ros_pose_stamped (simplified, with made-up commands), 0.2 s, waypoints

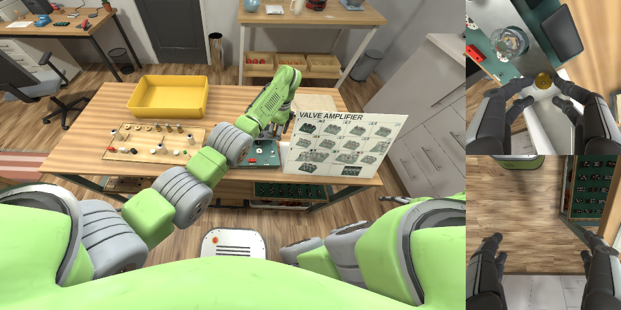R 217 -594 868, 0 0 -100, 100 3 0, 126, tips 18 -74 147, 18 74 147, -18 74 147, -18 -74 147. L 565 -191 913, -9 -13 -99, 84 -54 0, 32, tips 18 24 146, 18 -24 146, -18 -24 147, -18 24 146. Base. Camera 101 0 1476, 52 2 -86, 4 -100 0
right_pose: {position: {x: 0.2174, y: -0.5942, z: 0.8684}, orientation: {x: 0.696, y: 0.718, z: -0.001, w: 0.000}}
right_gripper: {position: 0.1261}
right_thumb: {thumb_x: 0.0184, thumb_y: -0.0739, thumb_z: 0.1467}
right_index: {index_x: 0.0184, index_y: 0.0737, index_z: 0.1467}
right_middle: {middle_x: -0.0184, middle_y: 0.0737, middle_z: 0.1467}
right_ring: {ring_x: -0.0184, ring_y: -0.0737, ring_z: 0.1467}
left_pose: {position: {x: 0.5650, y: -0.1908, z: 0.9125}, orientation: {x: 0.874, y: 0.480, z: -0.072, w: 0.037}}
left_gripper: {position: 0.0316}
left_thumb: {thumb_x: 0.0181, thumb_y: 0.0237, thumb_z: 0.1464}
left_index: {index_x: 0.0184, index_y: -0.0239, index_z: 0.1465}
left_middle: {middle_x: -0.0184, middle_y: -0.0235, middle_z: 0.1466}
left_ring: {ring_x: -0.0184, ring_y: 0.0236, ring_z: 0.1465}
base: {forward: 0.0000, left: 0.0000, turn_left: 0.000}

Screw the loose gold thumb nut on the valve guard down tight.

right_pose: {position: {x: 0.2175, y: -0.5943, z: 0.8683}, orientation: {x: 0.696, y: 0.718, z: -0.001, w: 0.000}}
right_index: {index_x: 0.0184, index_y: 0.0736, index_z: 0.1467}
right_middle: {middle_x: -0.0184, middle_y: 0.0736, middle_z: 0.1467}
right_ring: {ring_x: -0.0184, ring_y: -0.0736, ring_z: 0.1467}
left_pose: {position: {x: 0.5676, y: -0.1911, z: 0.9125}, orientation: {x: 0.834, y: 0.547, z: -0.065, w: 0.044}}
left_gripper: {position: 0.0314}
left_thumb: {thumb_x: 0.0180, thumb_y: 0.0236, thumb_z: 0.1464}
left_index: {index_x: 0.0184, index_y: -0.0237, index_z: 0.1465}
left_middle: {middle_x: -0.0184, middle_y: -0.0239, middle_z: 0.1467}
left_ring: {ring_x: -0.0184, ring_y: 0.0234, ring_z: 0.1466}
base: {forward: 0.0001, left: -0.0001, turn_left: 0.000}
